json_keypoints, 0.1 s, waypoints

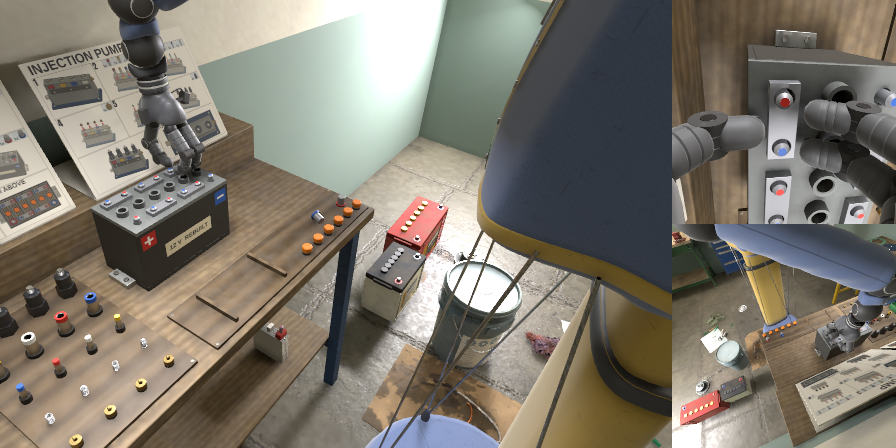R 832 -5 987, -18 2 -98, -98 12 18, 25, tips 0 -25 158, 15 23 160, -15 23 160. Base. Camera 167 704 1565, 28 -74 -61, -91 -41 9
{"arm": {"points": [853.0, -6.9, 1105.1, 853.9, -7.8, 983.0, 809.6, -2.3, 991.0], "thumb": [0.0, -24.9, 158.2], "index": [15.2, 22.9, 160.1], "middle": [-15.2, 22.9, 160.0]}, "base": [0.0, 0.0, 0.000]}

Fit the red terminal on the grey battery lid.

{"arm": {"points": [853.6, -6.3, 1135.4, 854.3, -7.2, 1013.3, 810.4, -1.7, 1021.3], "thumb": [0.0, -24.5, 158.2], "index": [15.2, 22.5, 160.0], "middle": [-15.2, 22.5, 160.0]}, "base": [0.1, -0.1, 0.000]}
